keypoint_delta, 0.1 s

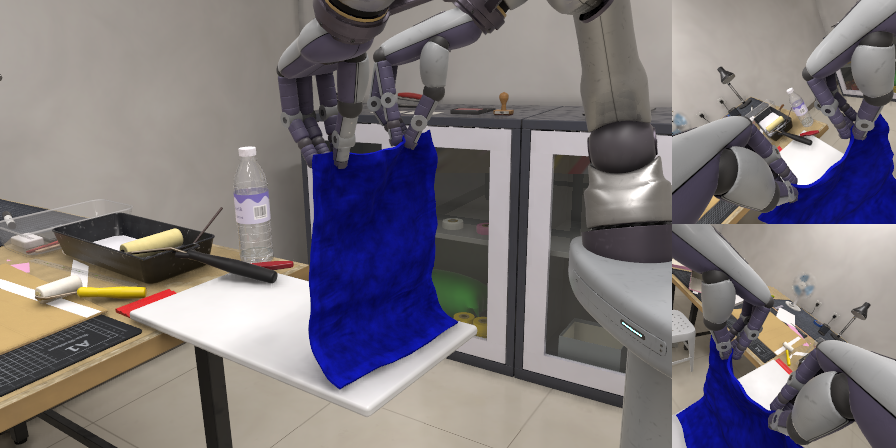R 71 102 734, -16 98 -7, -94 -13 32, 0, tips 17 40 138, 23 55 138, 6 55 138, -12 53 134. L -6 105 653, 2 98 18, 55 14 -82, 0, tips 16 -44 138, 23 -57 139, 6 -56 138, -12 -53 134. Camera 1173, -1 27 96, 100 5 0

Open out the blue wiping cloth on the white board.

R530475475495501504495500504t502523491i499486494m500493497r500500500 L529476474500500502495497509t503477491i499515494m500505497r500500500
